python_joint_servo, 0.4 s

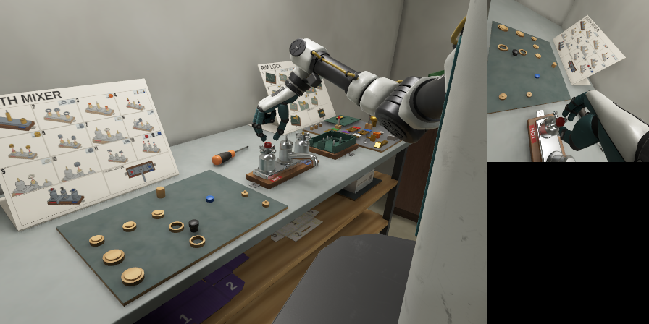R joints 33 58 68 78 -84 -49, 478 -570 136, 0 0 -100, 84 55 0, 18, tips 16 33 123, 23 67 125, 6 65 124, -10 40 63, -21 40 57. Torso joints 352. Base. Camera 79 220 434, 48 -78 -39, -85 -53 2
arm.servo_j([0.578, 1.008, 1.194, 1.360, -1.468, -0.858])
arm.gripper.move(0.018)
arm.move_thumb(0.016, 0.033, 0.123)
arm.move_index(0.023, 0.067, 0.125)
arm.move_middle(0.006, 0.065, 0.124)
arm.move_ring(-0.010, 0.040, 0.063)
arm.move_little(-0.021, 0.040, 0.057)
torso.move(0.352)
base.move(0.000, 0.000, 0.000)

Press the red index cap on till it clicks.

arm.servo_j([0.561, 0.980, 1.187, 1.337, -1.444, -0.870])
arm.gripper.move(0.025)
arm.move_thumb(0.015, 0.027, 0.125)
arm.move_middle(0.006, 0.066, 0.125)
arm.move_ring(-0.010, 0.040, 0.066)
arm.move_little(-0.021, 0.040, 0.059)
